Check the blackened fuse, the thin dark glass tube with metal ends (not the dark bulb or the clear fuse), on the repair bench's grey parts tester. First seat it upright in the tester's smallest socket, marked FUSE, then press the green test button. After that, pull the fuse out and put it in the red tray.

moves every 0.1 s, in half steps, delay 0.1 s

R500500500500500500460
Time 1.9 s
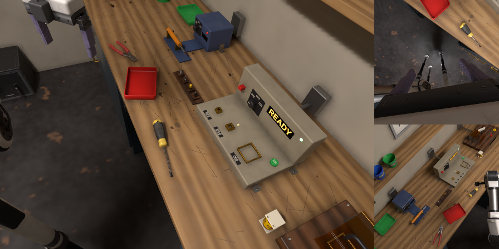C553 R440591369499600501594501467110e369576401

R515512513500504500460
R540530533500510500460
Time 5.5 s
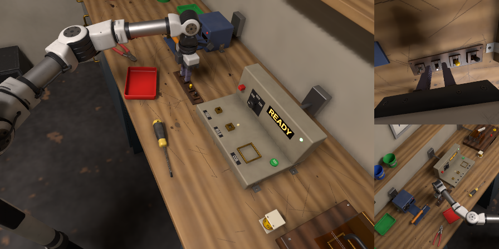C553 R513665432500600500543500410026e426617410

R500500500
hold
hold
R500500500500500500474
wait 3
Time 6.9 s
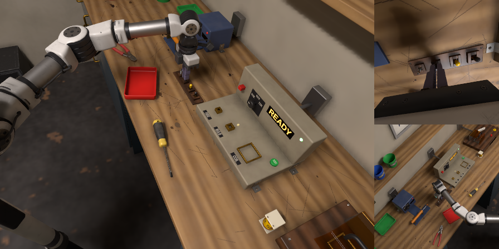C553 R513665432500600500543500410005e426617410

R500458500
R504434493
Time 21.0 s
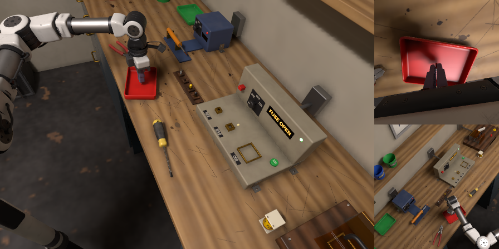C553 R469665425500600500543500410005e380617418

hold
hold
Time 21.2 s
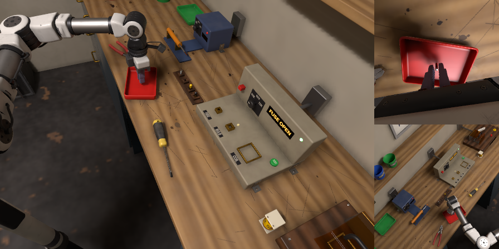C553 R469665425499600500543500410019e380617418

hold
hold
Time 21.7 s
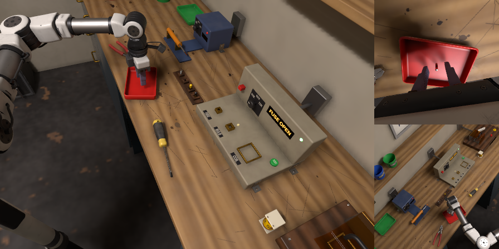C553 R469665425499600500543500410040e380617418

R500440500
R500418500
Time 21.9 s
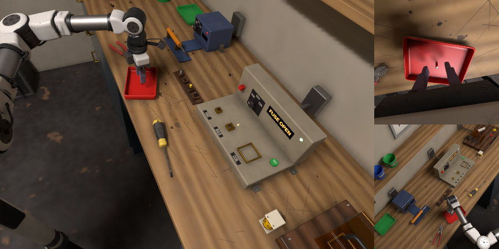C553 R469661425500600500543500410040e380615418

R500410500
R501418498
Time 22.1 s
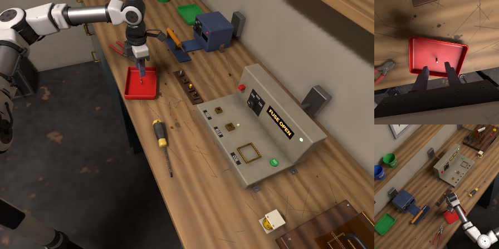C553 R469651425500600500543500410040e381611418

R501442498
hold
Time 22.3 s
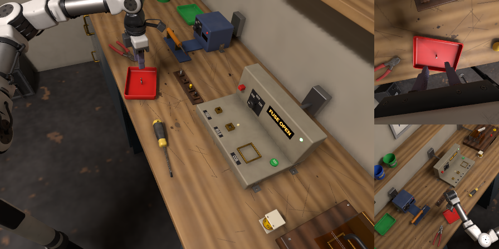C553 R469643425500600500543500410040e382607417

hold
R500502500
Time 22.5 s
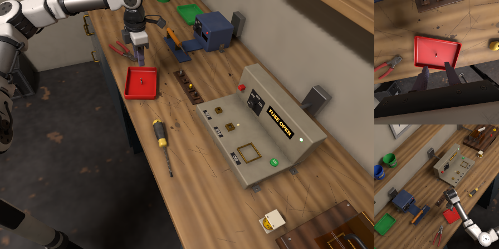C553 R469642425500600500543500410040e382605416

R500500500
hold
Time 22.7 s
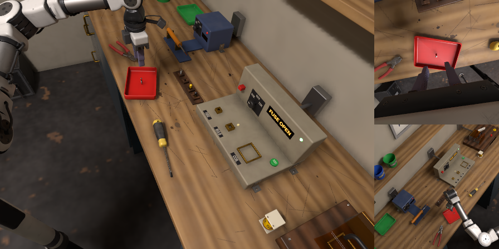C553 R469642425500600500543500410040e382605416

hold
hold
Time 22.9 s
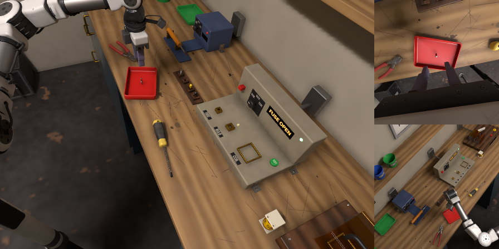C553 R469642425500600500543500410040e382605416

hold
hold
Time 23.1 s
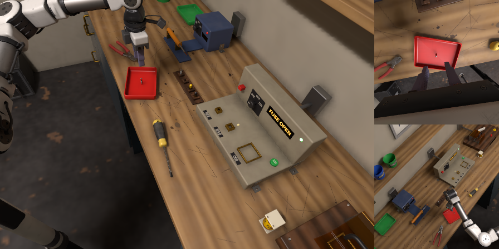C553 R469642425500600500543500410040e382605416

hold
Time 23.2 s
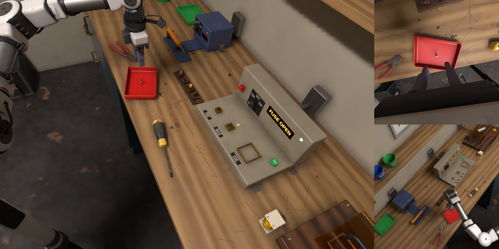C553 R469642425500600500543500410040e382605416

hold
hold
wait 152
done
